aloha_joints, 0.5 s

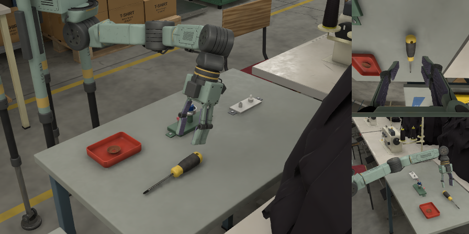R joints 4 98 74 39 77 97 -118, 821 -362 107, -13 -35 -93, 94 -34 0, 55. Torso joints 562. Base. Camera 1233 -1251 725, -39 77 -50, 90 44 -2
[0.075, 1.706, 1.288, 0.689, 1.352, 1.686, -2.062, 0.46, 0.562, 0.000, 0.000, 0.000]

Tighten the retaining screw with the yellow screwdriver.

[0.105, 1.742, 1.284, 0.624, 1.346, 1.718, -2.041, 0.46, 0.562, 0.000, 0.000, 0.000]
